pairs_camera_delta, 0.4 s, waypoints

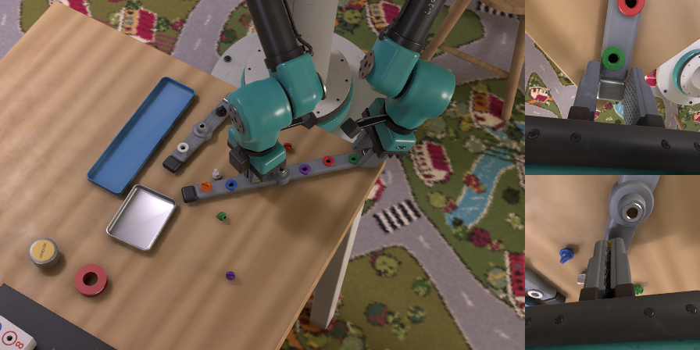R -12 -8 1463, -2 50 87, 64 68 -37, 3. L 189 -41 1504, -41 54 73, -25 -84 48, 27. Camera 1301, 2 -50 -87

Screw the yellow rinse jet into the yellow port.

R: position x=-1 y=+0 z=+0 rotation rx=-1.3 ry=+24.6 rz=+42.3 grip=-3 | L: position x=+0 y=+0 z=+0 rotation rx=+0.0 ry=+0.0 rz=+0.2 grip=-27
